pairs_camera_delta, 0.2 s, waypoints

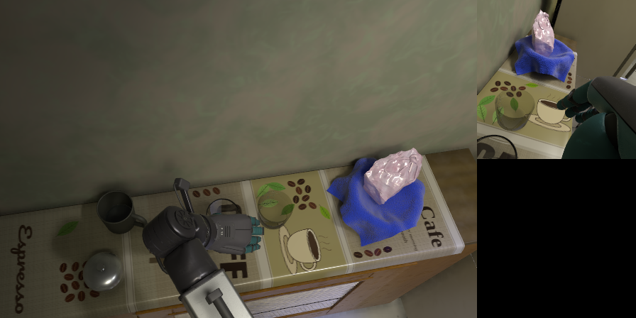R -15 142 959, -5 17 98, 100 1 5, 93, tips 15 -9 122, 22 102 120, 3 104 123, -13 105 120, -28 101 99. Camera 1982, 6 -49 -87

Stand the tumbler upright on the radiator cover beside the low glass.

position x=+2 y=+6 z=-9 rotation rx=-0.2 ry=+0.1 rz=+0.0 thumb thumb_x=+0 thumb_y=+0 thumb_z=+0 index index_x=+0 index_y=+0 index_z=+0 middle middle_x=+0 middle_y=+0 middle_z=+0 ring ring_x=+0 ring_y=-1 ring_z=+0 little little_x=+0 little_y=+0 little_z=+0
